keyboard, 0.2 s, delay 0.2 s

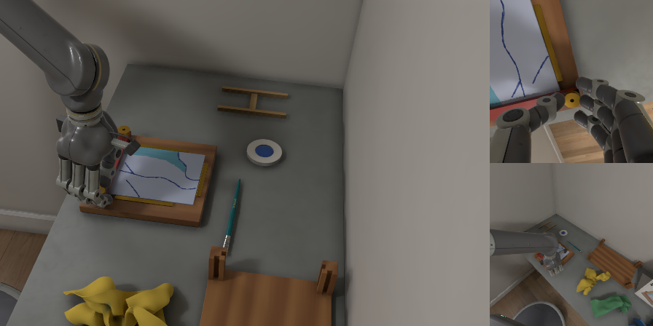R -240 840 789, 1 100 0, -42 0 -91, 22, tips 0 -22 176, 30 15 177, 0 23 178, -30 16 177. Base. Camera 905, 4 69 72, 100 -6 0

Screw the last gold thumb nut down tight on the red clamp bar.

> e25 x15 index 0 1 0
